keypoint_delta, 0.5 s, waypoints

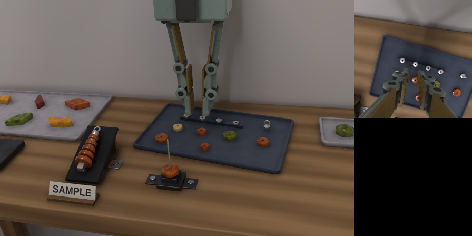R 15 343 646, -1 100 -1, 97 0 -24, 20. Camera 1256, -4 50 86, 100 7 0

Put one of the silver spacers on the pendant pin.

R507511519502501505502500505
